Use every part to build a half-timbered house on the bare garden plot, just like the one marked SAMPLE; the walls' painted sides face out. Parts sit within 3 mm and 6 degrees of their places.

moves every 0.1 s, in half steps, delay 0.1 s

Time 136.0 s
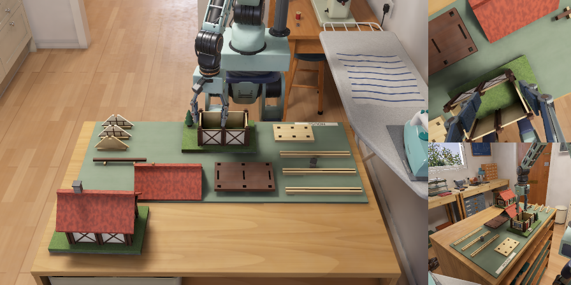C541 R502733541499600499407499537102e524606607

R556510434500568500540
R556510432498570500529
R556510432500570500500
R558512430500570500500
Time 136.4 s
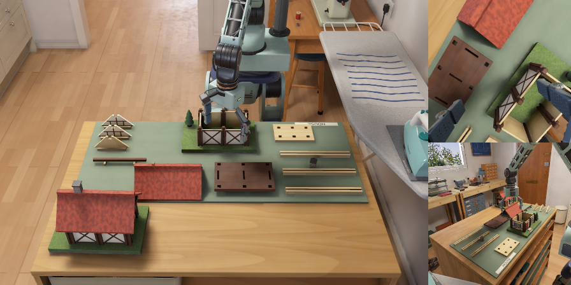C541 R512734529498600500433499574138e533612596

R556516432498568500500
R554522434498568500500
R554532434498568500500
R550546438498562500500
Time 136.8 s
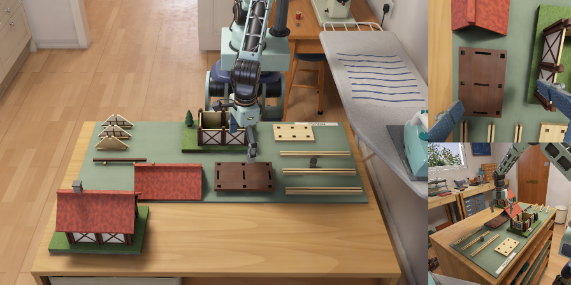C541 R525739514499600501480499598138e543622585

R540562450498542500500
R530570464498524500500
R516560480498510500500
R506538494
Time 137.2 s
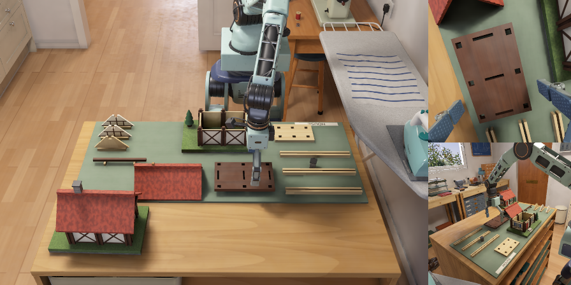C541 R532753506498600501502499600138e548634577

R500518500
hold
hold
hold
R500508500
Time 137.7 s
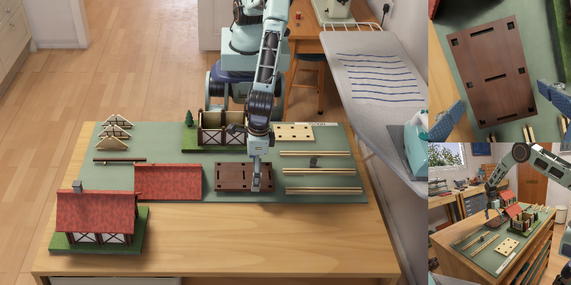C541 R532755506499600501501499600138e548635576

R500518500
R500522500
R500518500
hold
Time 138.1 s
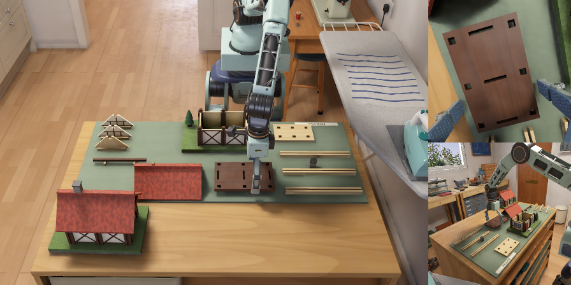C541 R532759506499600501501499600138e548638575

R498502500
hold
hold
R500500500500500500478
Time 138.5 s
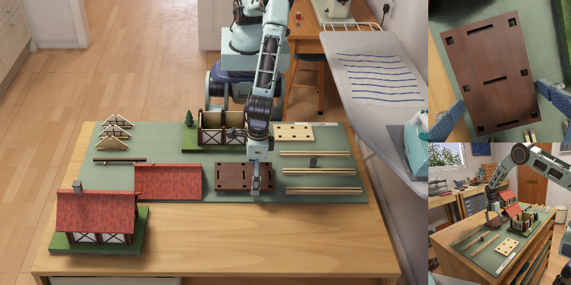C541 R532759506499600500501500600138e547638575

hold
hold
hold
hold
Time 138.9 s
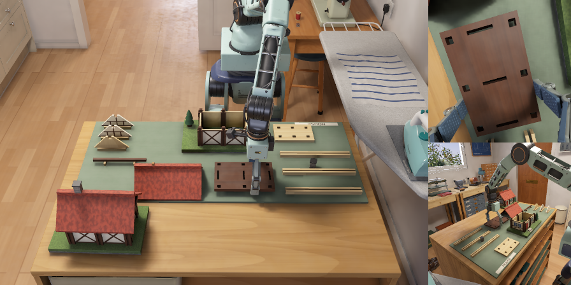C541 R532759506499600501501499600121e547638575

hold
R500500500500500500492
hold
hold
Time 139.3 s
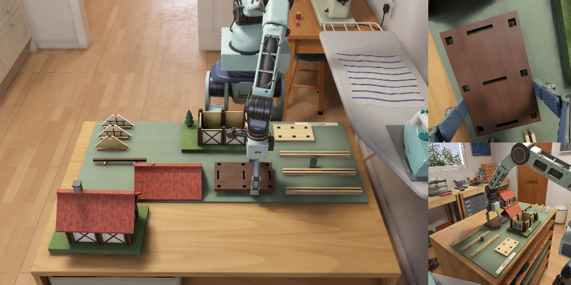C541 R532759506499600501501499600121e547638575

R500482500
R500460502
R496430512
R492408528
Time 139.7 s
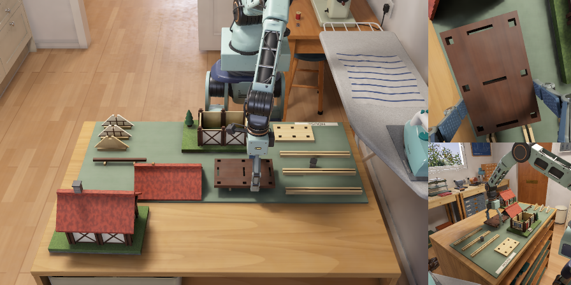C541 R532751507499600500501500600121e547632578

R484404556
R476416582
R470440602
R468466614
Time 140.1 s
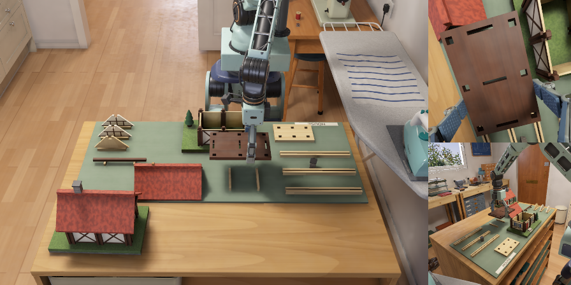C541 R526733526499600499501501600121e545615594

R464484620
R464492620
R468500610
R474510594
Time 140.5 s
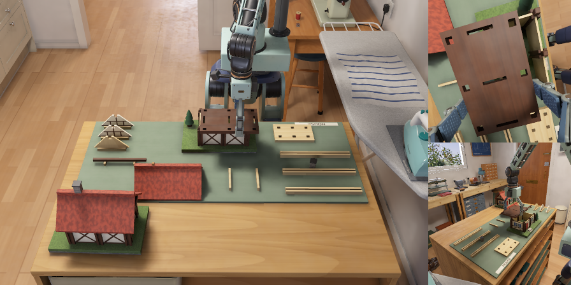C541 R519731548499600499501501600121e540603611

R482522562
R490526530
R496518508
hold
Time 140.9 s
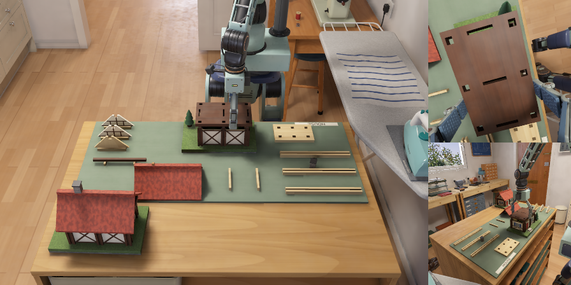C541 R516736557499600501501499600121e539602613

hold
hold
R500504500
R500508502
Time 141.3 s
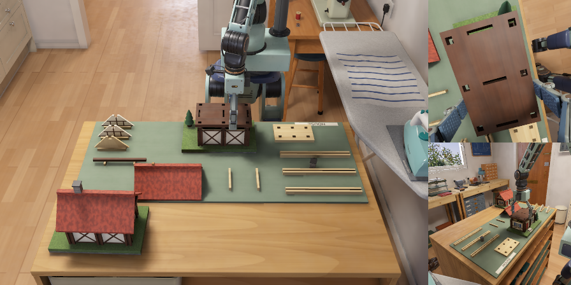C541 R516736557499600501501499600121e539602613

R500510502
R500512500
R500516500
R500516500
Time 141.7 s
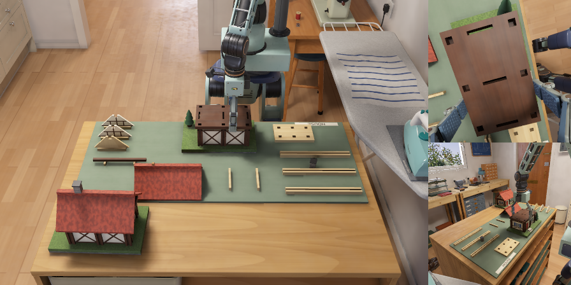C541 R516739557499600501501499600121e539604610

R500510500
hold
hold
R500502500500500500513
hold
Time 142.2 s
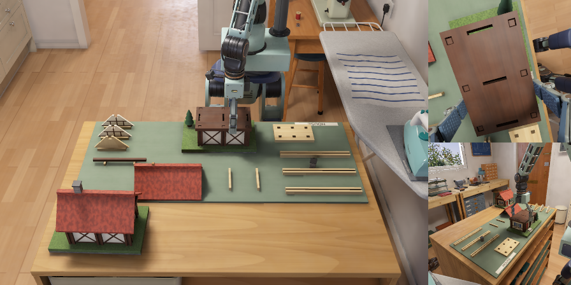C541 R516741557499600501501499600121e539604609

hold
hold
hold
hold
R500486500
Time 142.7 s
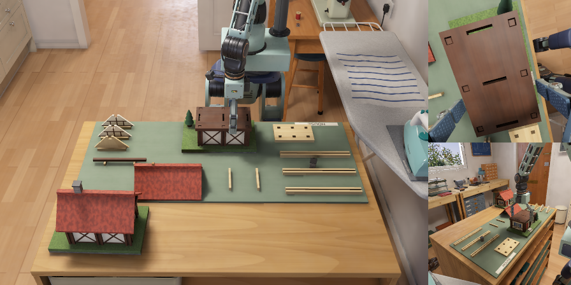C541 R516741557499600501501499600134e539604609

R500472500
R500468500
R500474500
R500486500
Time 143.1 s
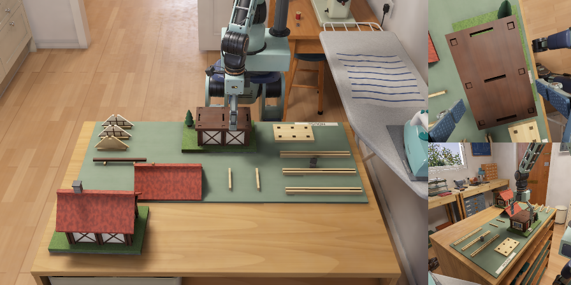C541 R516735557499600500501500600134e539602614

hold
R500500500
hold
R498498500500500500460
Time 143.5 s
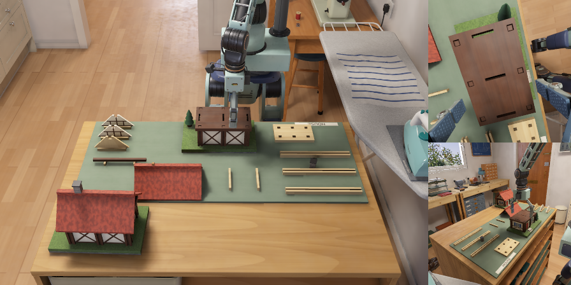C541 R516734557499600501501499600134e539602614

R494484500500500500460
R484470502500500500460
R454466510500500500460
R420474516500500500460
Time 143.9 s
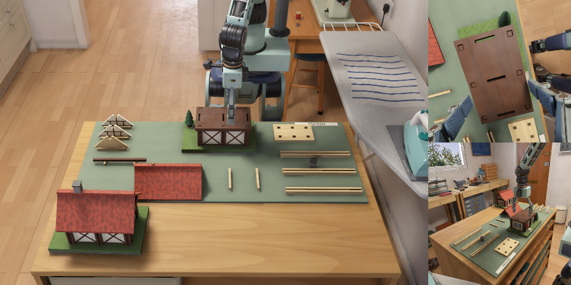C541 R511729558499600500501500600098e537600618

R394490518500500500460
R382506520502500500460
R378516522502500500460
R378516520500500500465
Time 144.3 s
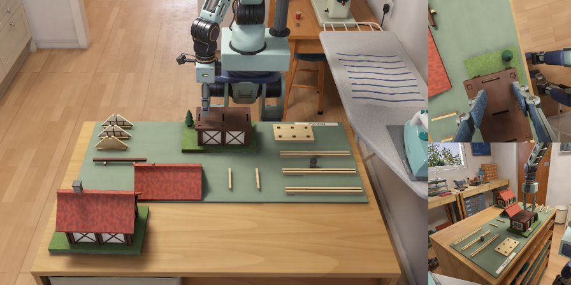C541 R486729562499600501501499600040e529602613

R378516522e454524460
R378516522
R380516520
R378516522
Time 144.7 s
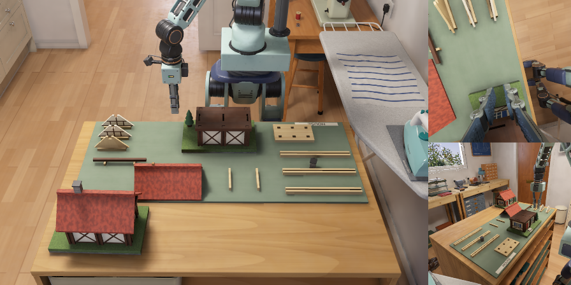C541 R459733566500600501501499600020e517608604

R378516522
R380516520
R380516522
R378516522
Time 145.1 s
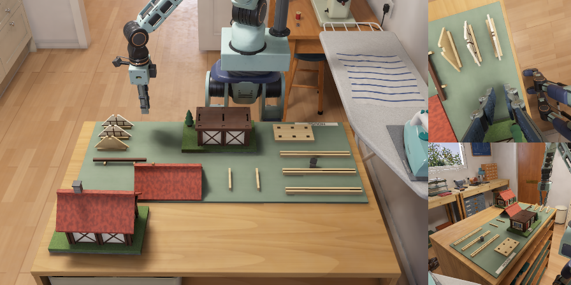C541 R433736571500600501501499600020e500618599

R388516520
R406518516
R438518510
R466518506
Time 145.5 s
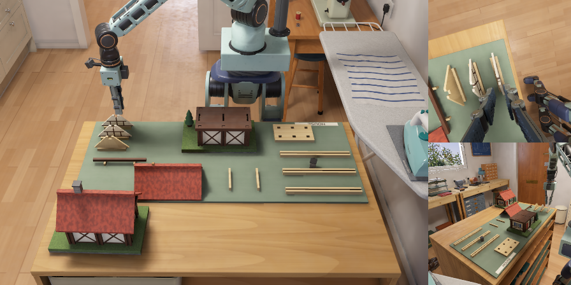C541 R412740574500600501501499600020e486628598

R486512502
hold
hold
hold
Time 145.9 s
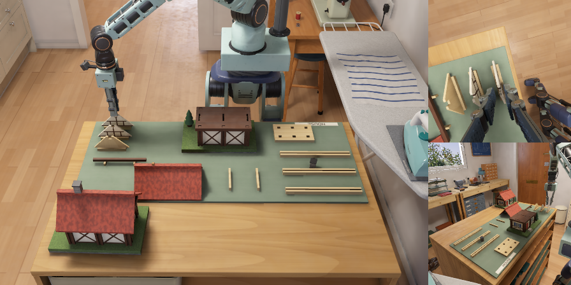C541 R410742574499600501501499600020e484630598

R500510500
R500524500
R500538500
R500542500
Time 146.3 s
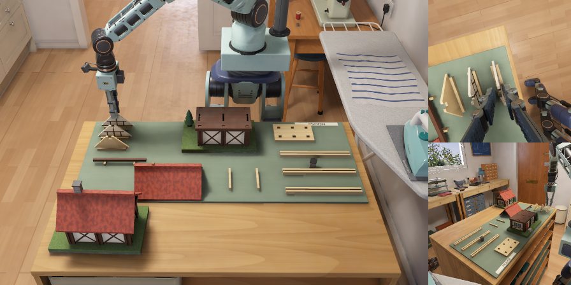C541 R410746574499600501501499600020e483632597

R500534500
R500522500
R500512500
hold
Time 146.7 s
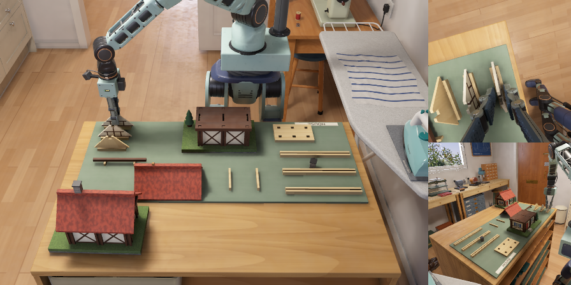C541 R410752574499600501501499600020e482634596

hold
hold
R500500500498500500480
hold
hold
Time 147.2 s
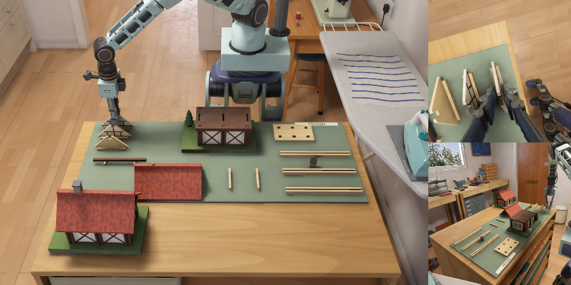C541 R410752574499600500501500600011e481634597

hold
hold
hold
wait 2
R500486500
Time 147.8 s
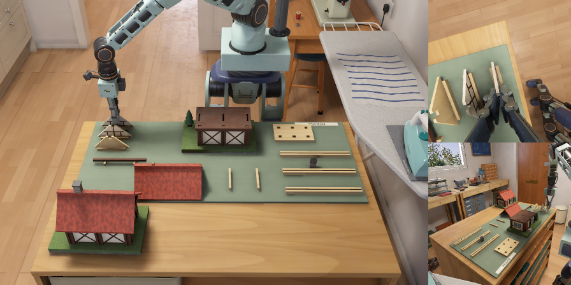C541 R410752574499600500501500600004e481634597

R502472500
R516462496500498500500
R534458492502492500500
R562458486502476500500
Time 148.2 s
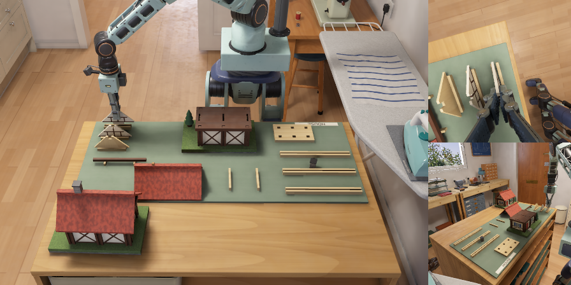C541 R414744573498600500499500600004e486629598

R586462480500460500500
R596466478500446500500
R594470478500436498500
R592470478502432498500
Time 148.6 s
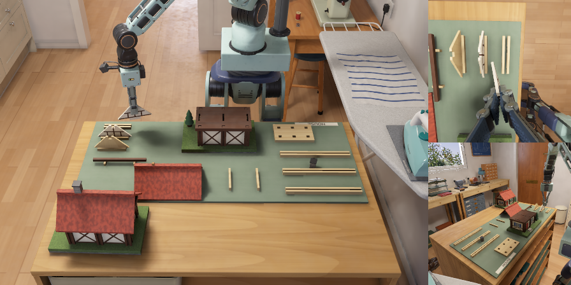C541 R434737569497600499460500592004e499616603

R592470478502434498500
R592470476500434498500
R592470478500432498500
R592468478500432498500
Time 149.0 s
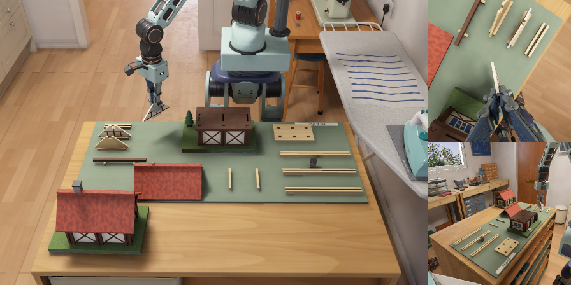C541 R454730565498600499420499560004e509607610

R592468478500434498500
R594470478500434498500
R594472478500438498500
R590478478502454498500
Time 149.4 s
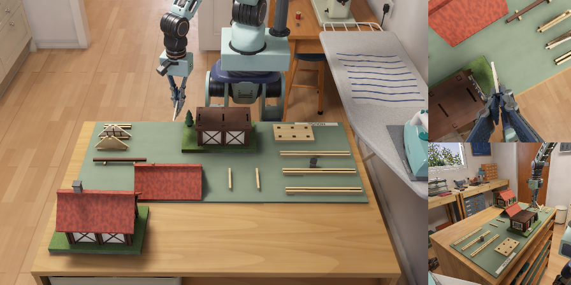C541 R475723560499600498401499515004e518601619

R580490480502472498500
R552508486500486498500
R524518494
R508514498
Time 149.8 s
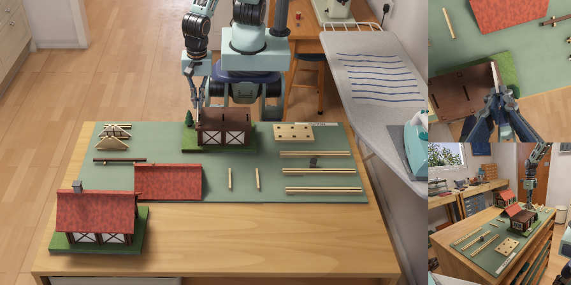C541 R487724557499600498400500501004e521600619

hold
hold
hold
R498504500
R498510500
